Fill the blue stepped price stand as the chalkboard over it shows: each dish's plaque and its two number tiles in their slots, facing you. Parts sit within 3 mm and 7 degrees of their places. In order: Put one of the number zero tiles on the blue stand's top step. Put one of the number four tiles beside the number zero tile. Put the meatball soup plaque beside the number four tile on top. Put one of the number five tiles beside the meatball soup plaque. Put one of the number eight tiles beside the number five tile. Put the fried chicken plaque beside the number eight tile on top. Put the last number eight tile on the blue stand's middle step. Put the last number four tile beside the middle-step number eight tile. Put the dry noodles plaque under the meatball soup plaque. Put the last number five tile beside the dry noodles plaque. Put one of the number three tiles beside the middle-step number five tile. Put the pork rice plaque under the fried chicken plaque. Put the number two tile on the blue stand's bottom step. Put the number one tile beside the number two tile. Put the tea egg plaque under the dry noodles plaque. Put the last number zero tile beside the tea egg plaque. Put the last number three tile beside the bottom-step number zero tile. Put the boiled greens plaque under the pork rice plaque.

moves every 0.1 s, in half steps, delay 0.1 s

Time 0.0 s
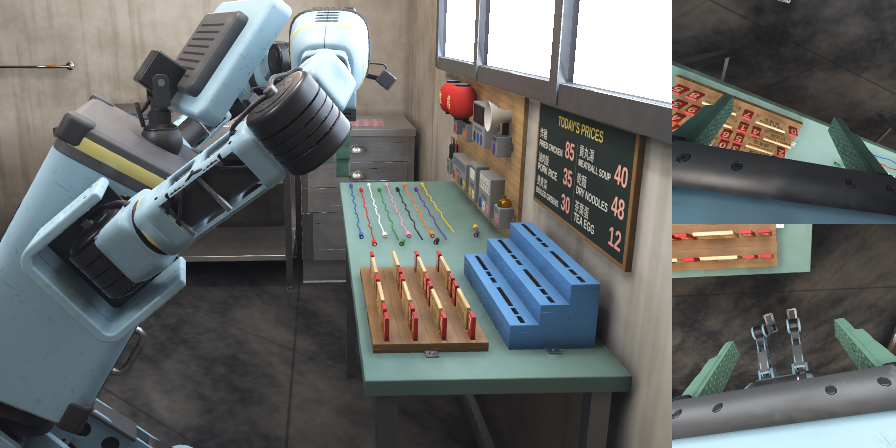C516 R497559530500600499521499402110e487530458 L475573604499600501479499598110e436539666

hold
B501500496
B503500487
B505500474
B508500461
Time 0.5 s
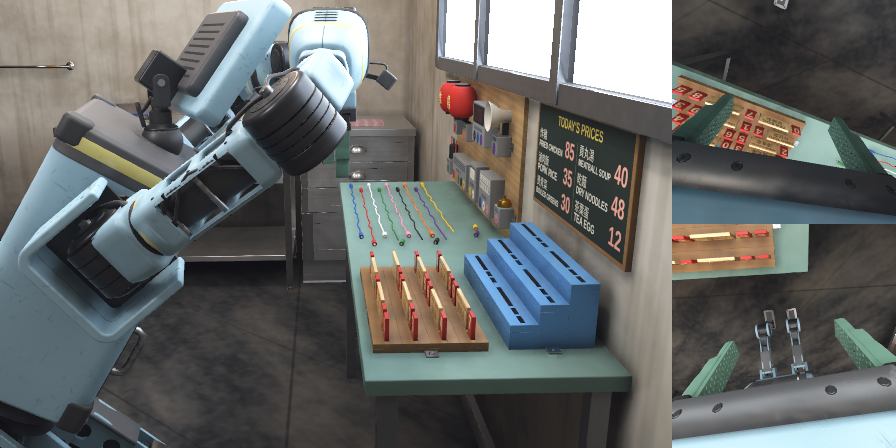C516 R498559526500600499517499401110e485530455 L479573601499600500483499599110e442539664

B511500449
B513500439
B514500432
B515499428
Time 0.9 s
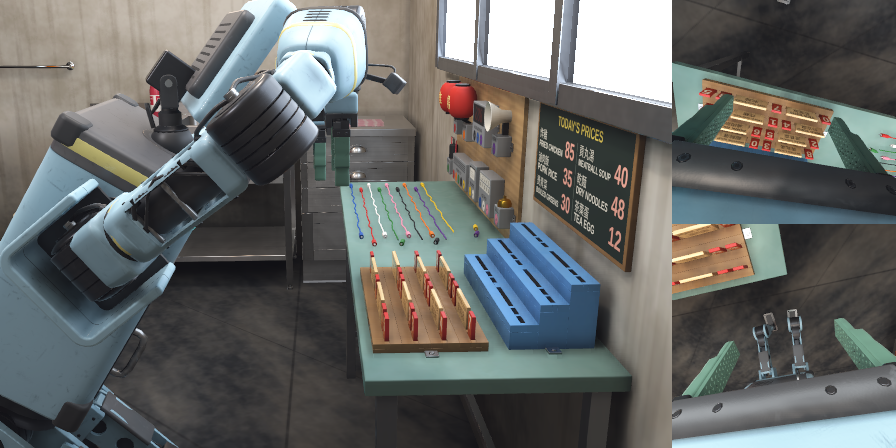C516 R500559508500600499499499400110e474530440 L494573585499600501500499600110e468539654

B516499425
B516499424
B515500427
B514500433
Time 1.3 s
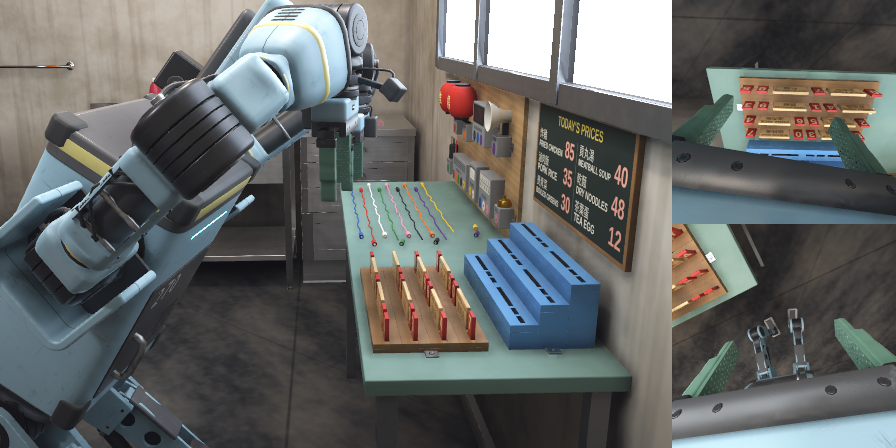C516 R498559487500600499480499402110e461530428 L507573564499600501520499598110e492539640

B512500439
B510499449
B509499459
B506500471
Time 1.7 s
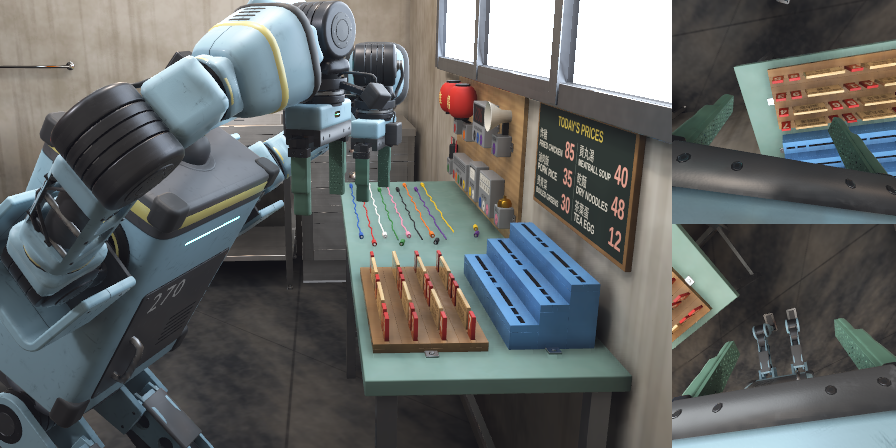C516 R492559469499600499462499408110e443530416 L515573543500600501538499592110e518539616

B503500485
hold
hold
hold
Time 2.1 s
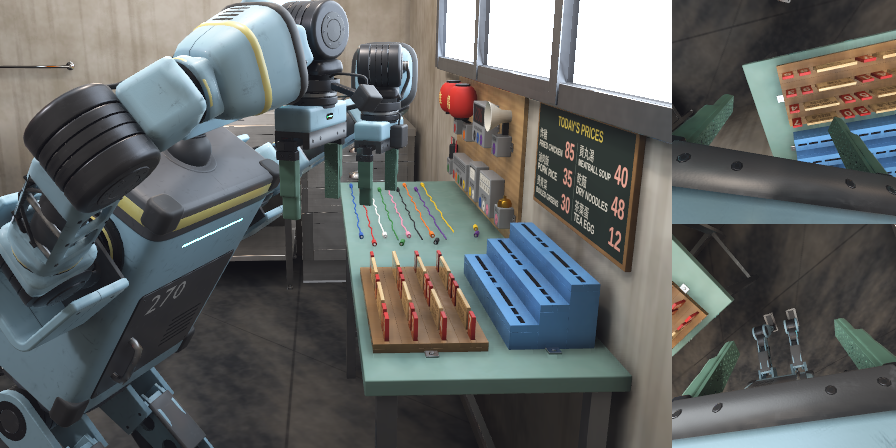C516 R491559467499600499459499409110e440530415 L516573540500600501541499591110e521539613

hold
L502506519500506500460
L501514543500514500460
L500522570500522500460
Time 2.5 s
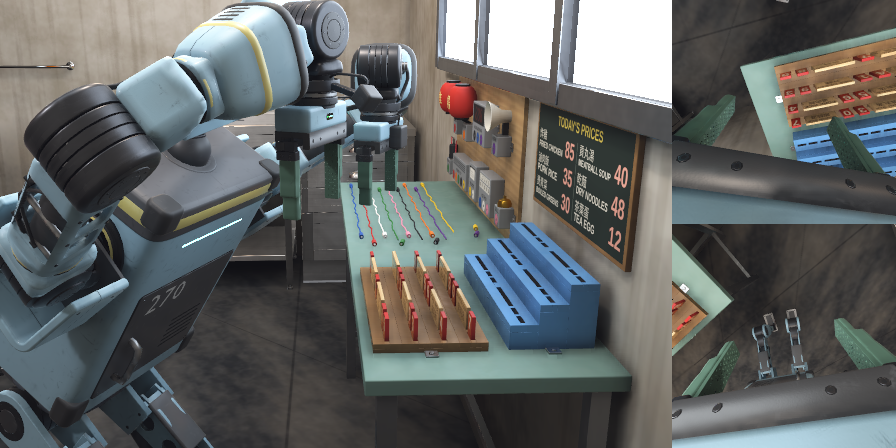C516 R491559467499600499459499409110e440530415 L516574544500600501545499589092e520542617

L501528590500528500460
L501532599500530500460
L500534601500532500460
L500536601502532501473e448556588
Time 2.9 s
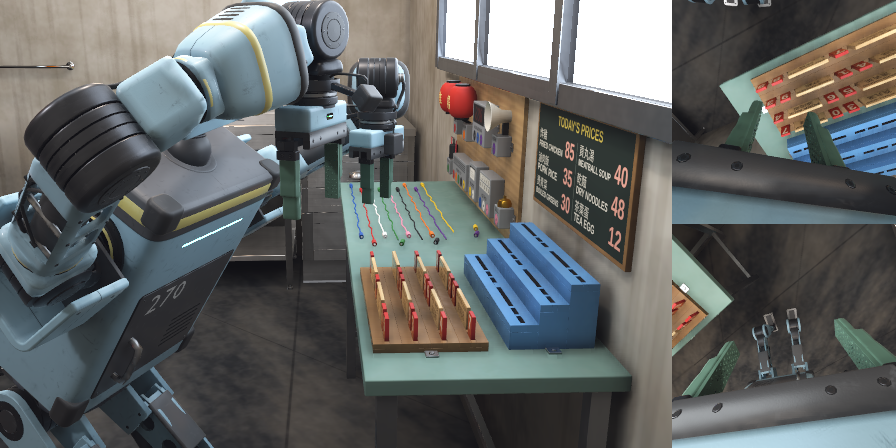C516 R491559467499600499459499409110e440530415 L516581564500600500564500577035e514554636

L502538602502532501500e439556585
L503538600500532500500
L503540600500532500500
L501542599502532501500
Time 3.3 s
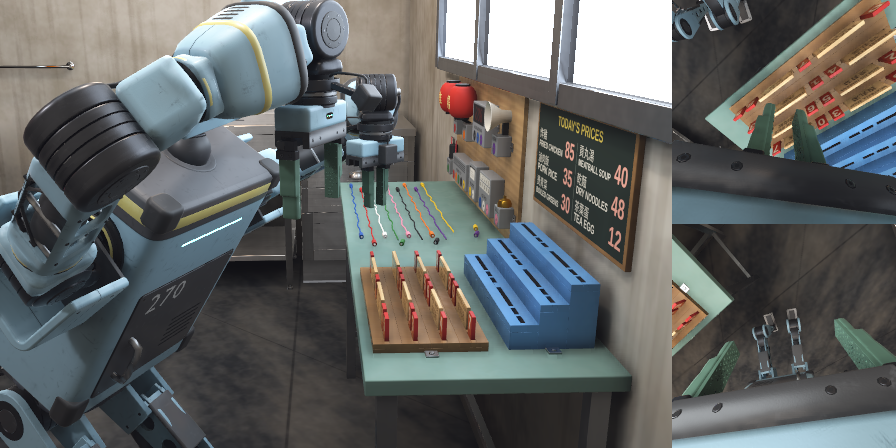C516 R491559467499600499459499409110e440530415 L517589586500600500580500560022e499567654

L500542597503534499500
L501544595501534498500
L501548595500532500500
Re500502500 L501552595500532500500e395526534
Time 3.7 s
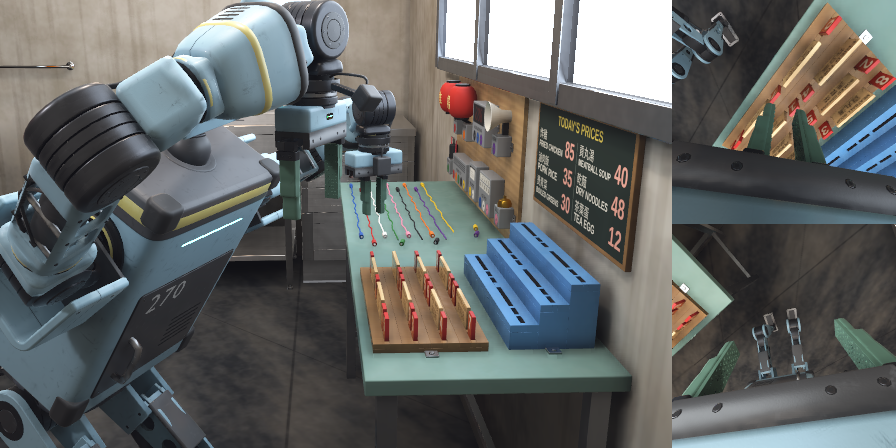C516 R491559467499600499459499409110e440530415 L517599607499600500592501539022e479579665

L503556591501532498500e391504525
L500560588501534498500e394486518
L501566581501534498500e405470510
L502570566503530499500e428472506
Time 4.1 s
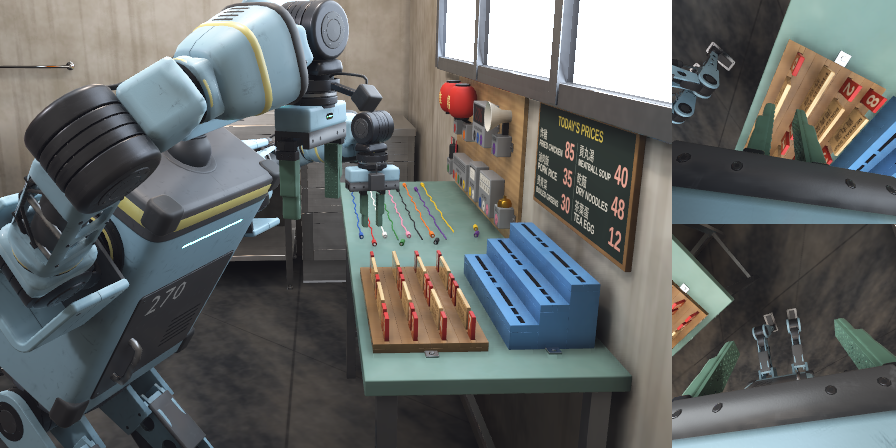C516 R491559467499600499459499409110e440530415 L517612626499600500599501515022e456577669

L502568548501526498500
L502556528501516498500
L501536512
L499518502
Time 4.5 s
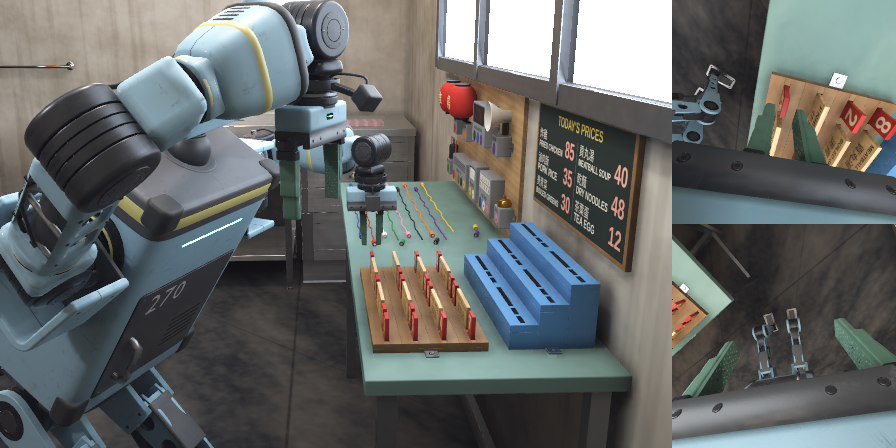C516 R491559467499600499459499409110e440530415 L517624633500600501600500503022e450574669

L500506500500500500500
hold
hold
L503516495
L502530492
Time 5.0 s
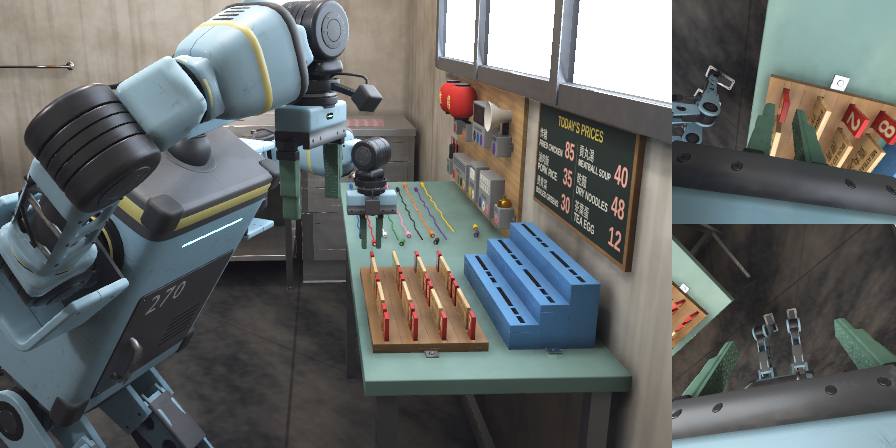C516 R491559467499600499459499409110e440530415 L517625633500600501600500503022e450574669

L501534494
L502528496500502500500
L501516498
hold
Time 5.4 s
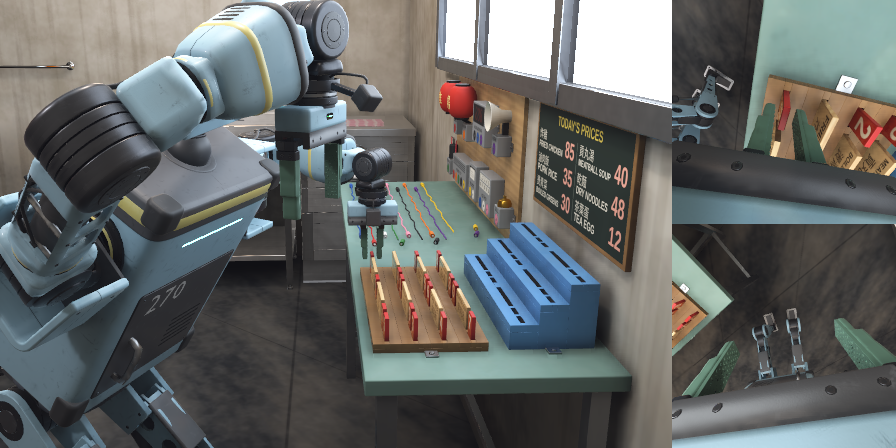C516 R491559467499600499459499409110e440530415 L518632632500600501600500502022e451574669

hold
L500500500500500500478
hold
hold
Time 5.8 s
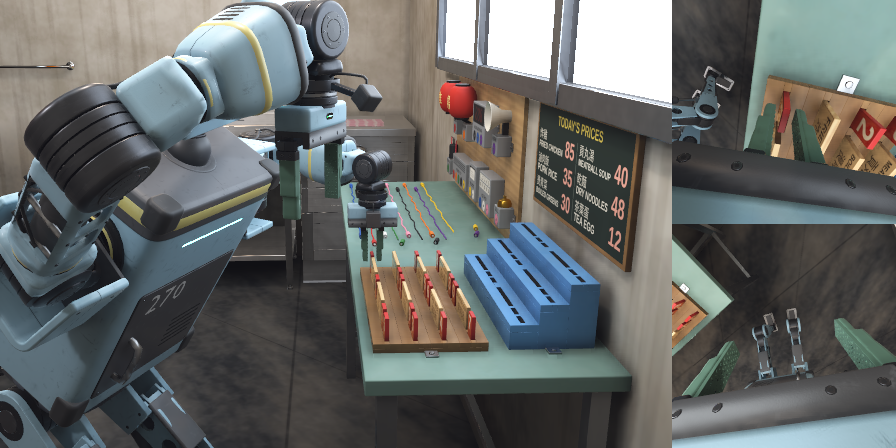C516 R491559467499600499459499409110e440530415 L518632632500600501600500502008e451574669

hold
L500496500
L500478500e500506500
L501456498e502506501
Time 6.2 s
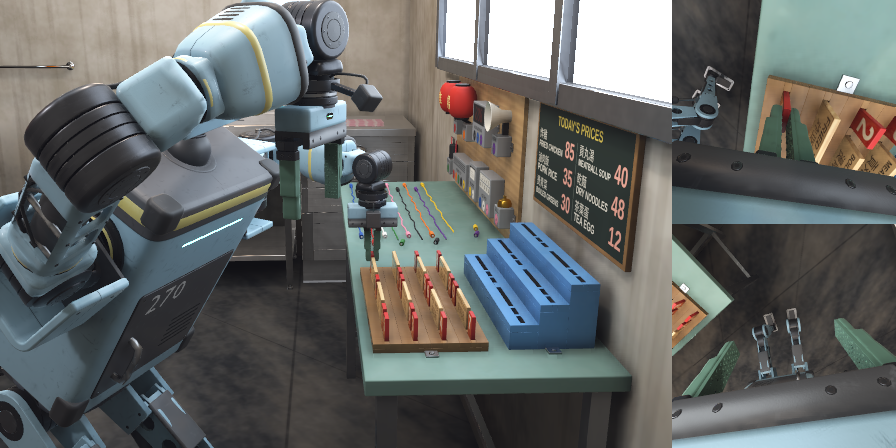C516 R491559467499600499459499409110e440530415 L518631632499600501600501502007e451574669

L505428494e513500500
L514408487e534500499
L527404473e561488495
L540408462e579472491
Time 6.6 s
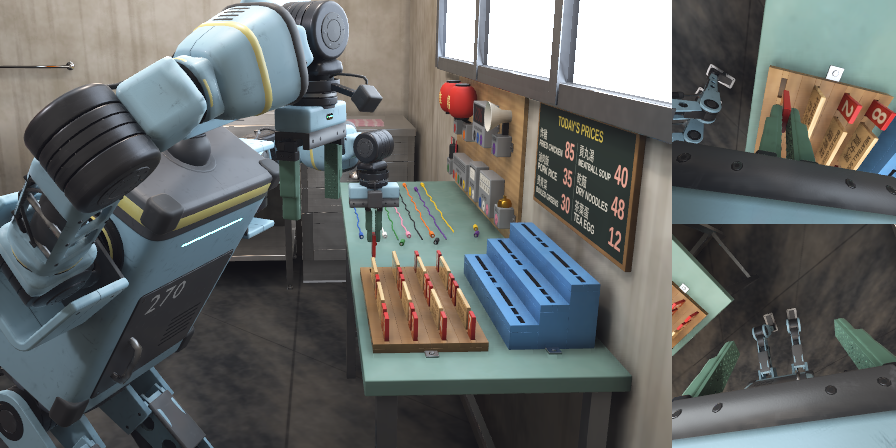C516 R491559467499600499459499409110e440530415 L520614630500600501600500502007e457574669

L552424446e598478485
L563438438
L571456431499500497500
L575466428501500494500
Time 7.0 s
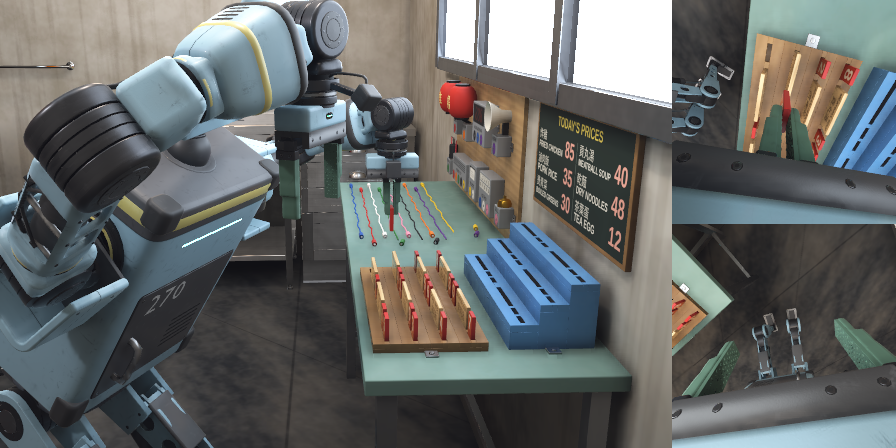C516 R491559467499600499459499409110e440530415 L530600620500600501600500502007e474571666

L576476426502500492500
L575484424500500491500
L575492424500500491500e587508443
L577496424499500488500e577500441
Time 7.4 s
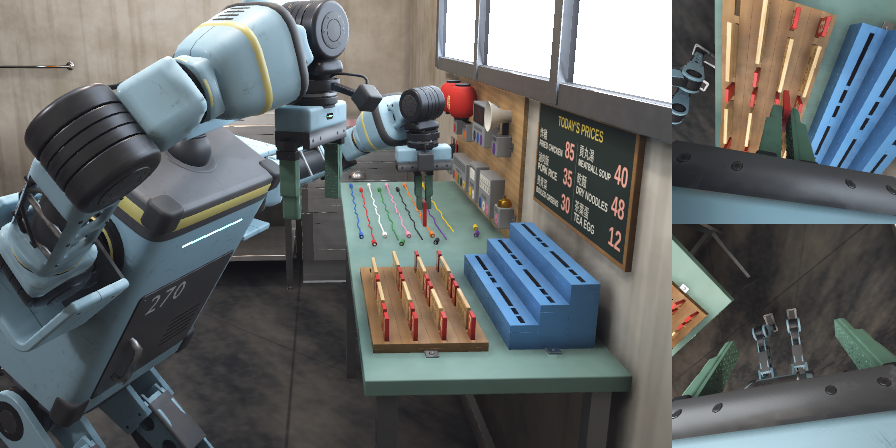C516 R491559467499600499459499409110e440530415 L548594602505600501600495502007e503575652

L577502424500500487500
L574506425500500487500e559498442
L574506425500500487500e552492441
L577506424500500487500e550490438
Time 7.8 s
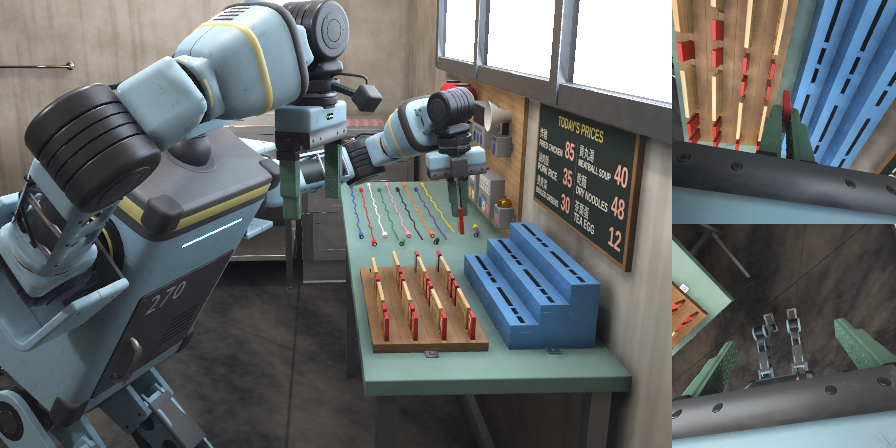C516 R491559467499600499459499409110e440530415 L562595588513599501599487502007e513575642

L577508424501500489500e549494431
L577508427501500489500e547494425
L577508427500500491500e541496424
L578508425500500491500e536496420
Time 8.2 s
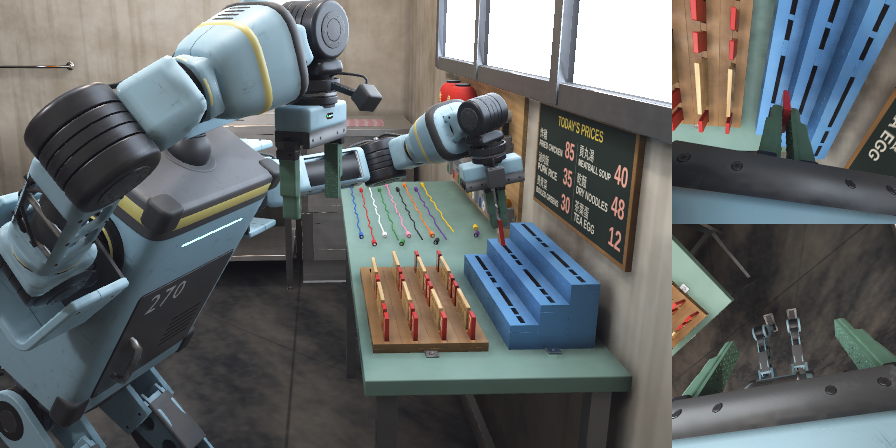C516 R491559467499600499459499409110e440530415 L581596570521598502598479502007e526573622

L578508425e535488410
L577510427
L576510431499500497500
L567510440
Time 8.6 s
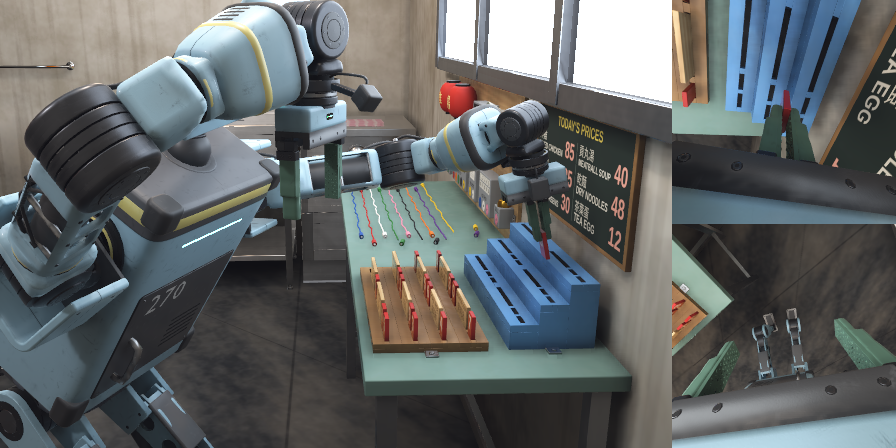C516 R491559467499600499459499409110e440530415 L597598553523597502597477502007e533570600

L545512460
L525514481
L512510495
L504504500
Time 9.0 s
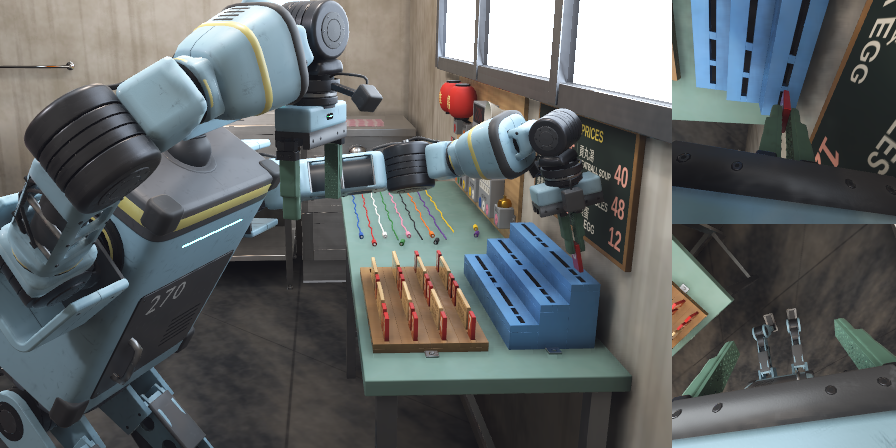C516 R491559467499600499459499409110e440530415 L605601545524597502597476502007e534570590

hold
hold
L499504497
L499508493
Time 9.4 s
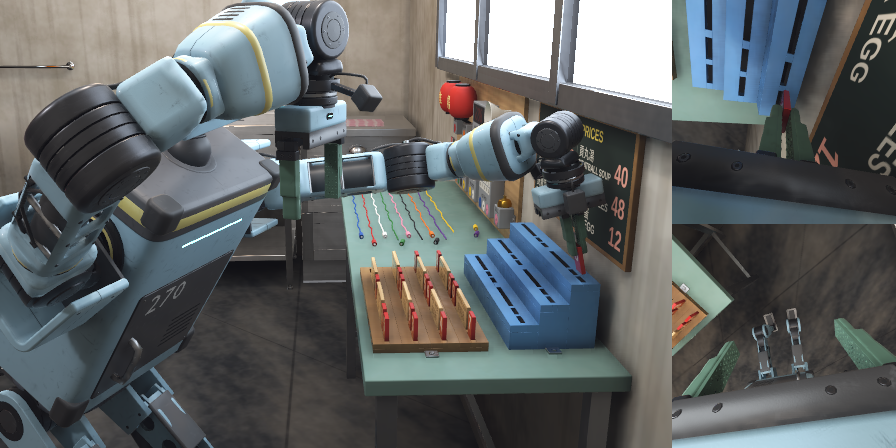C516 R491559467499600499459499409110e440530415 L606601545524597501597476502007e534570590

L497508492
L498506495
L499504497
hold
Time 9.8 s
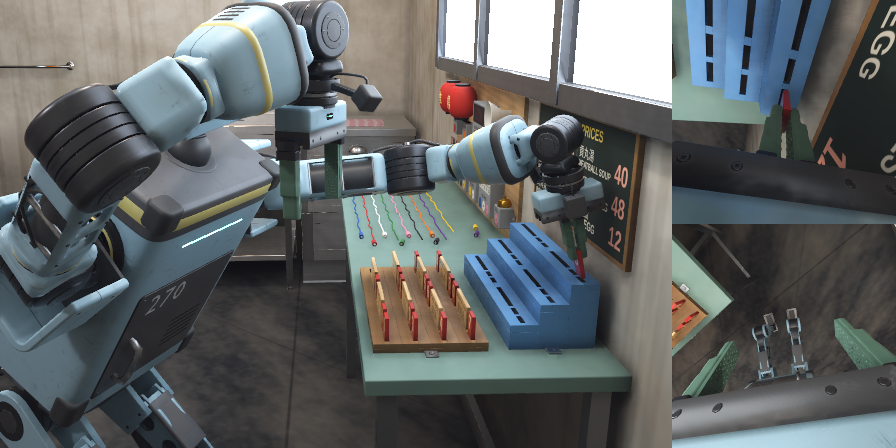C516 R491559467499600499459499409110e440530415 L605603544524597501597476502007e534571590

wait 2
L500500500500500500506
L498500499
L498502499
L500508500
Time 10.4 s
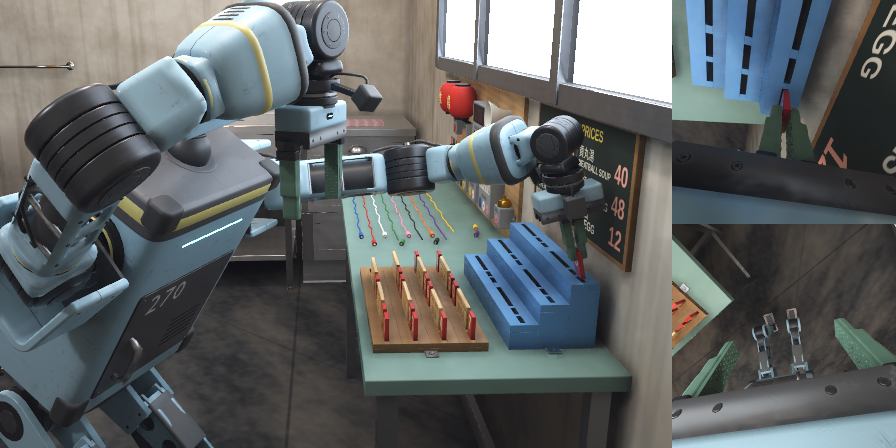C516 R491559467499600499459499409110e440530415 L605603544524597501597476502008e534571590

L500510500
L504510500
L507508499
L509506500
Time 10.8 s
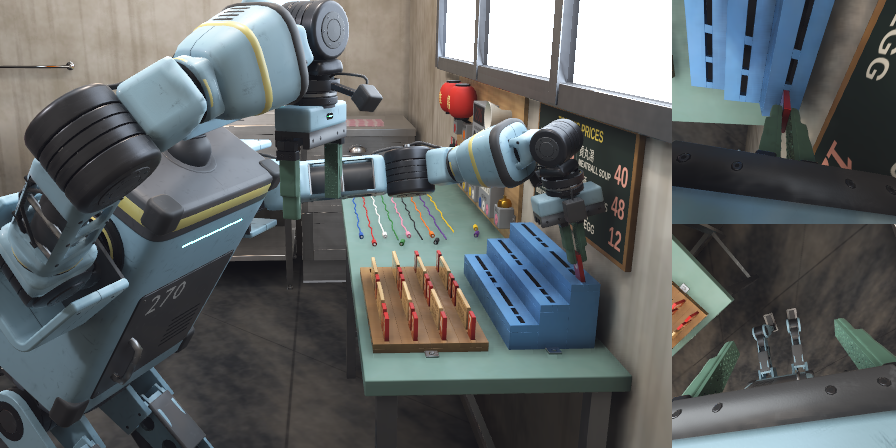C516 R491559467499600499459499409110e440530415 L605604544524597501597476502008e534572589

L512506499
L515508501
L515508501
L515510501500500496506
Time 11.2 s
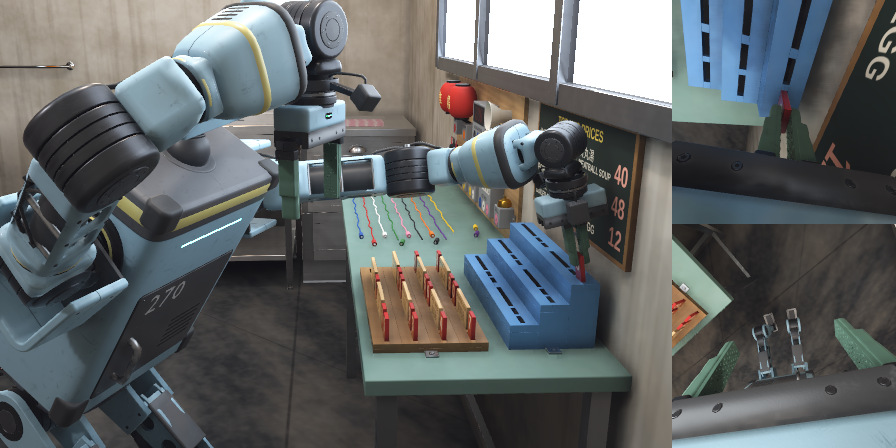C516 R490559467499600499459499409110e440530415 L607605544523597501597477502010e534571587

L513512502
hold
L506506501501498498506
L506504501
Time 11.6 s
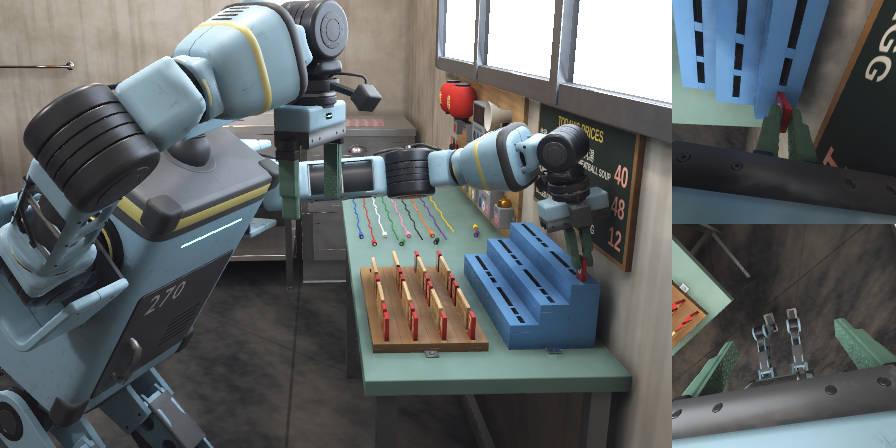C516 R491559467499600499459499409110e440530415 L608607544524597501597476502011e535572587

hold
hold
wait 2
L504502500499500497490
L504502500499500497511
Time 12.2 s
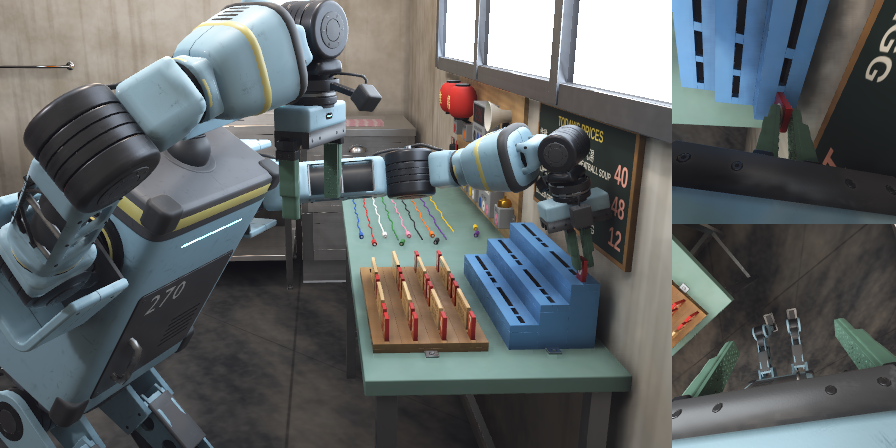C516 R491559467499600499459499409110e440530415 L608607544524597501597476502011e535572587

hold
hold
hold
L499496502
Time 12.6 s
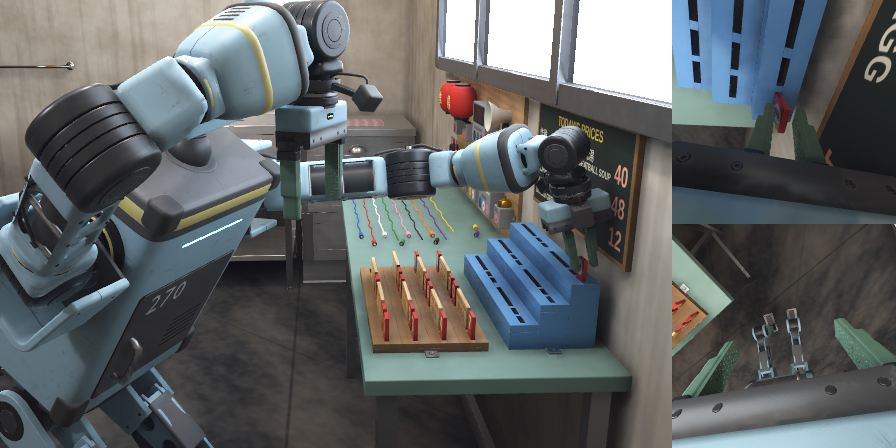C516 R491559467499600499459499409110e440530415 L608607544525597501597475502022e535572587

L497482501
L490468502
L470466514
L450472533
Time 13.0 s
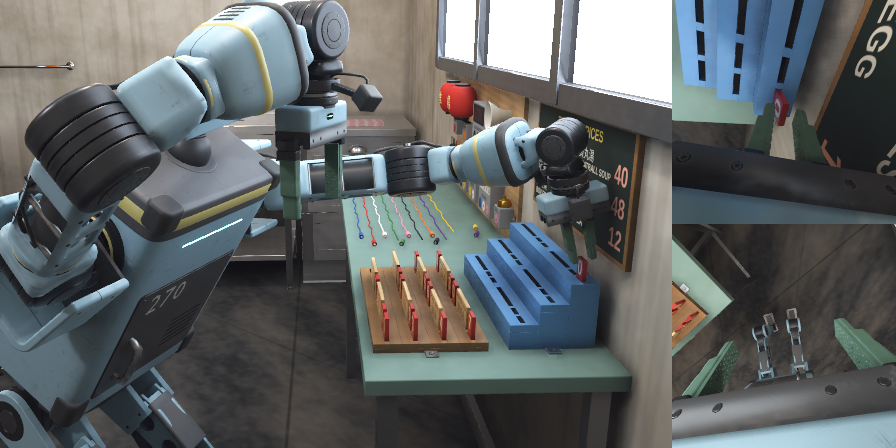C516 R491559466499600499459499409110e440530415 L606602545525597501597475502022e534571590

L433488551501500503500e488508595
L423500559500500504500
L418510564500500509500
L418514564499500511500
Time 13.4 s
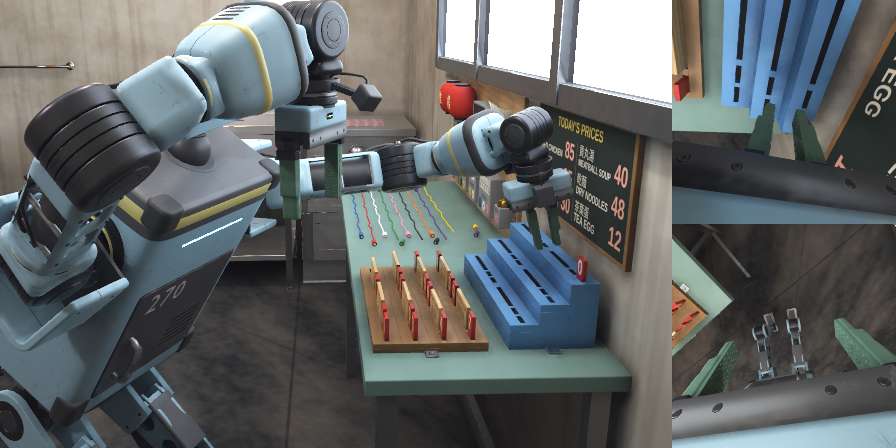C516 R491559467499600499459499409110e440530415 L590600557523597501597477502022e531574611

L418516564500500513500
L418518564500500513500
L418520564499500515500e457510579
L418520564501500516500e457504572
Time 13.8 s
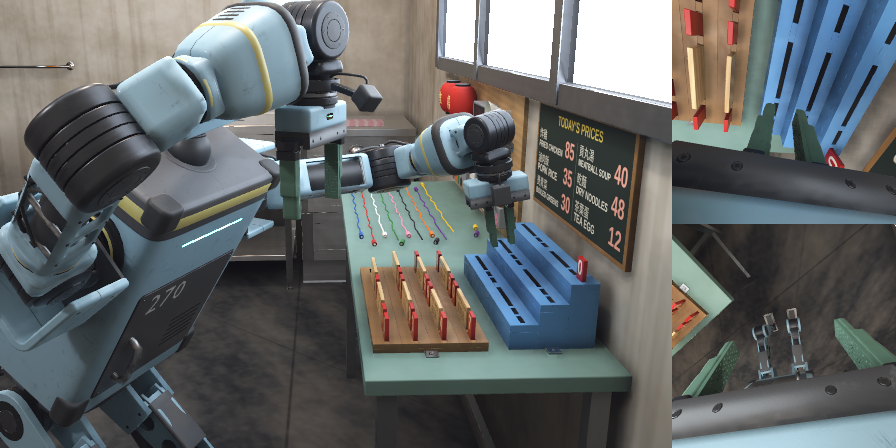C516 R491559467499600499459499409110e440530415 L575603569516599501599484503022e525577624

L421522563501500516500e454504569
L421524563499502515500e448504568
L421524563498500513500e441502567
L421528563499500511500e432498568
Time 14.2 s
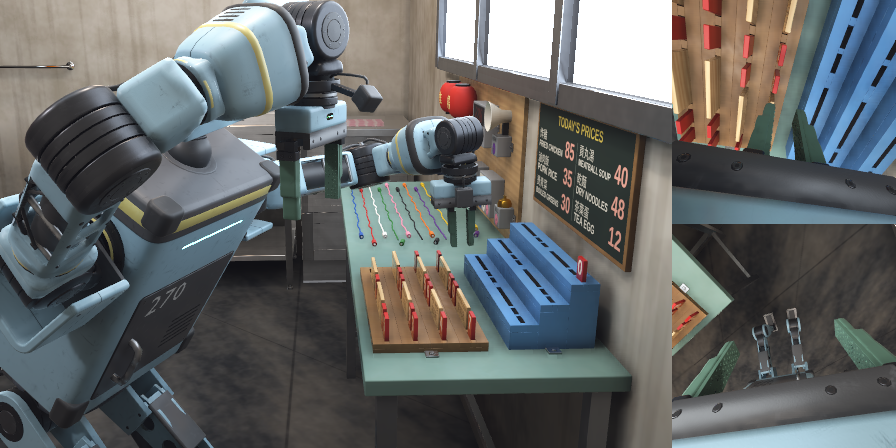C516 R491558467499600499459499409110e440530415 L556608584505600501600495502022e511578644

L421536563500500509500
L424538560501500507500
L429546556
L436554551
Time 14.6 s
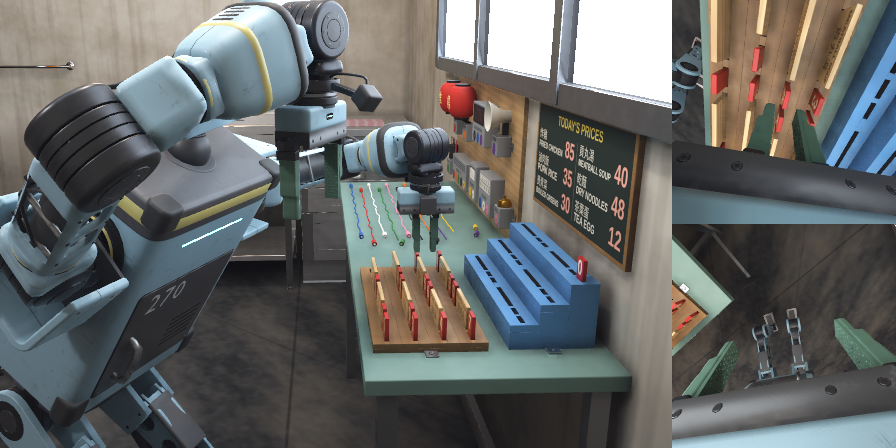C516 R491559467499600499459499409110e440530415 L539617597500600501600500502022e494576658

L451562540
L467564526
L485552512
L495534504
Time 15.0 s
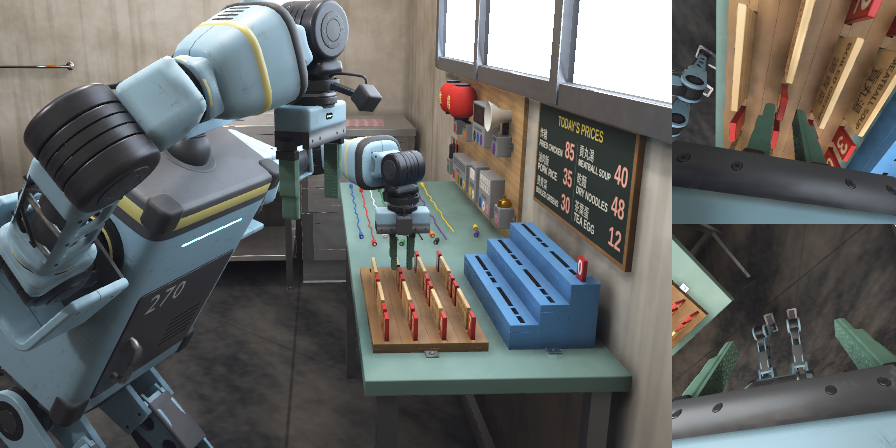C516 R491559467499600499459499409110e440530415 L531630603500600501600500502022e483574663

L500516500
hold
hold
L502500501
L502500501500500500478
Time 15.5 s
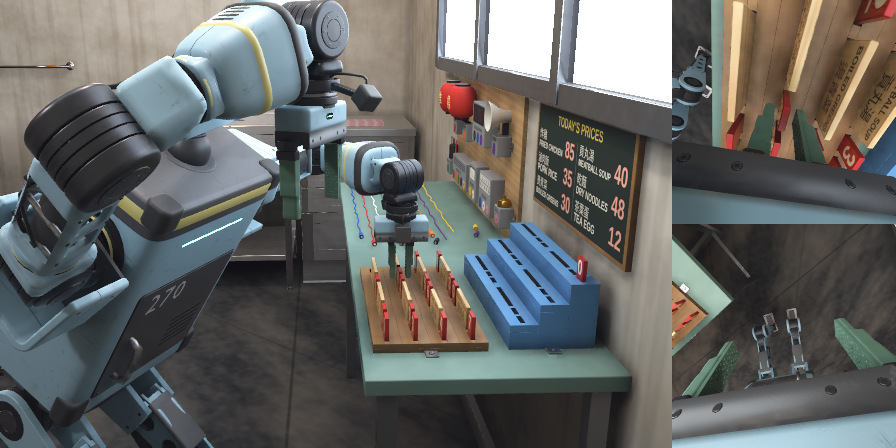C516 R491559467499600499459499409110e440530415 L531632603500600501600500502022e483574663

hold
hold
hold
L500496500
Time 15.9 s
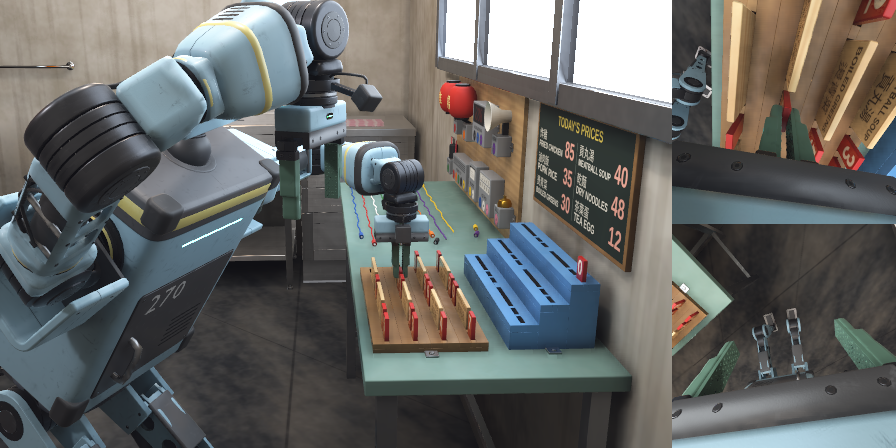C516 R491559467499600499459499409110e440530415 L531632604500600501600500502007e483574663

L500482500
L503460499
L511432492
L522414482
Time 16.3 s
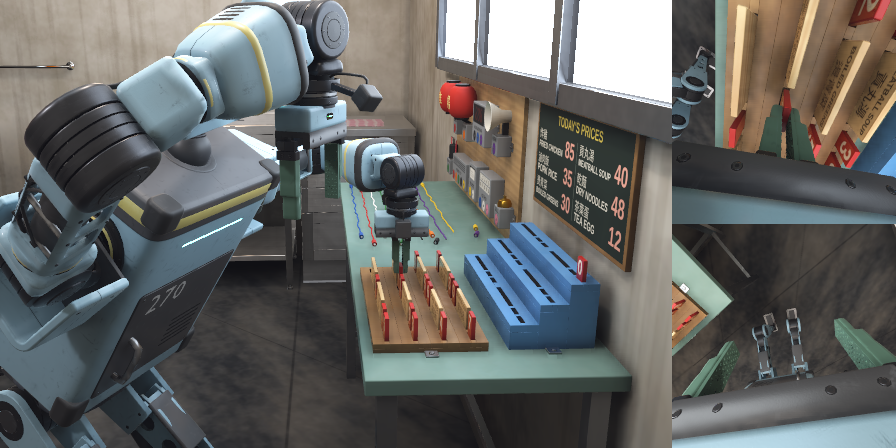C516 R491559467499600499459499409110e440530415 L532626603500600501600500502007e485574662

L541418472
L560430461500500500500
L572446451499500497500e585512447
L577458445501500494500e581506442
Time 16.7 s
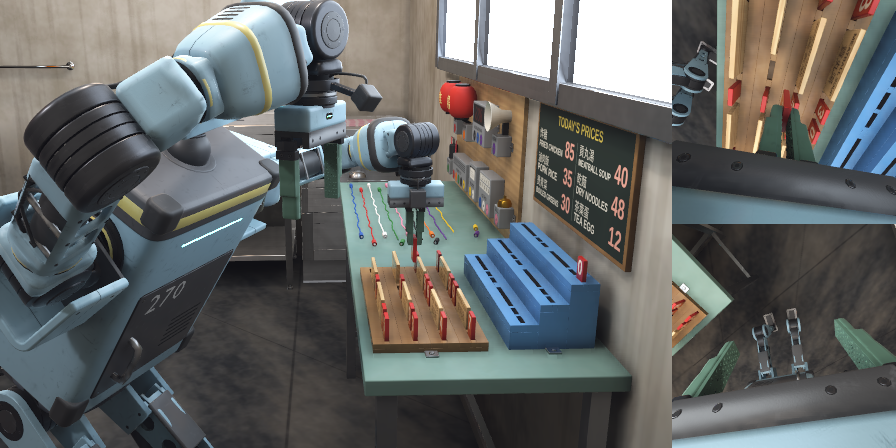C516 R491559467499600499459499409110e440530415 L540611598500600501600500502007e496576657

L578470443501500489500e575502437
L581478442500500487500e565500439
L583484443501500485500
L583488443501500485500
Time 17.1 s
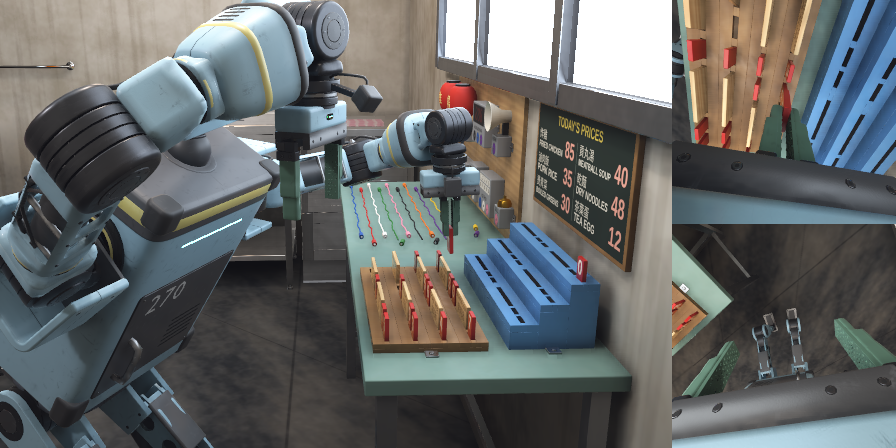C516 R491559467499600499459499409110e440530415 L559603584507600501600493502007e515577640

L584492442501500485500
L584494442500500482500
L585496442499500484500
L585496442500500487500
